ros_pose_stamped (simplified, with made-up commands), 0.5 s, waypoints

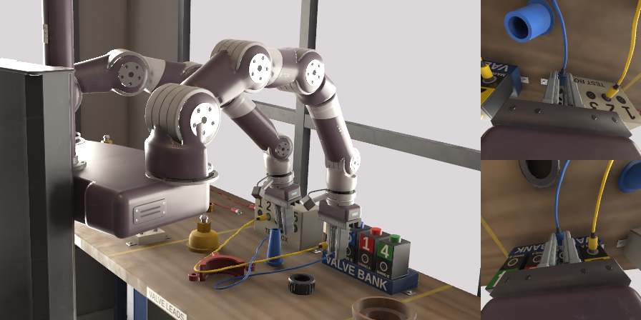R 535 -241 64, 1 0 -100, 25 97 0, 14. L 586 -55 68, 18 -4 -98, 24 97 0, 14. Base. Camera -790 -1013 631, 76 61 -23, 64 -77 3
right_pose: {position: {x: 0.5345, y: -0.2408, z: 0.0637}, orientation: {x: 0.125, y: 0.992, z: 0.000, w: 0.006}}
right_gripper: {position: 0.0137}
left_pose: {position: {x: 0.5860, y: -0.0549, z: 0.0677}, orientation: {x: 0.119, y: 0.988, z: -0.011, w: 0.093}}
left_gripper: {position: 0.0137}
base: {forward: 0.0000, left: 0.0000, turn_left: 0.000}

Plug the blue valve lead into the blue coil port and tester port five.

right_pose: {position: {x: 0.5344, y: -0.2409, z: 0.0638}, orientation: {x: 0.124, y: 0.992, z: 0.000, w: 0.006}}
right_gripper: {position: 0.0002}
left_pose: {position: {x: 0.5961, y: -0.0572, z: 0.0674}, orientation: {x: 0.120, y: 0.988, z: -0.011, w: 0.093}}
left_gripper: {position: 0.0002}
base: {forward: 0.0000, left: -0.0001, turn_left: 0.000}
